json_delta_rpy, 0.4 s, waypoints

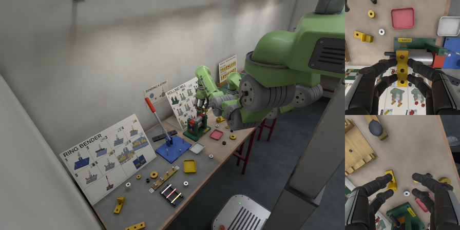R 421 -290 110, 0 0 -100, -87 49 0, 39, tips 18 -27 146, 18 27 146, -18 28 147, -18 -27 146. L 534 -115 179, 0 0 -100, 0 100 0, 16, tips 18 15 146, 18 -17 146, -18 -16 146, -18 16 146. Base. Camera -61 698 841, 61 -55 -58, -71 -71 -7

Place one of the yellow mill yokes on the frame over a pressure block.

{"right": {"position": {"x": -0.2, "y": 0.3, "z": 0.3}, "rotation": {"roll": -0.1, "pitch": 0.0, "yaw": 0.0}, "grip": 0.30, "thumb": {"thumb_x": -0.1, "thumb_y": -0.3, "thumb_z": 0.0}, "index": {"index_x": 0.0, "index_y": 0.2, "index_z": 0.0}, "middle": {"middle_x": 0.0, "middle_y": -0.3, "middle_z": 0.0}, "ring": {"ring_x": 0.0, "ring_y": -0.3, "ring_z": -0.1}}, "left": {"position": {"x": -1.8, "y": 1.4, "z": -2.8}, "rotation": {"roll": 0.0, "pitch": 0.0, "yaw": -2.0}, "grip": 0.01, "thumb": {"thumb_x": 0.0, "thumb_y": -22.0, "thumb_z": -11.0}, "index": {"index_x": 0.0, "index_y": 31.9, "index_z": -17.0}, "middle": {"middle_x": 0.0, "middle_y": 29.9, "middle_z": -15.9}, "ring": {"ring_x": 0.0, "ring_y": -29.0, "ring_z": -14.0}}, "base": {"forward": 0.1, "left": 0.0, "turn_left": 0.0}}
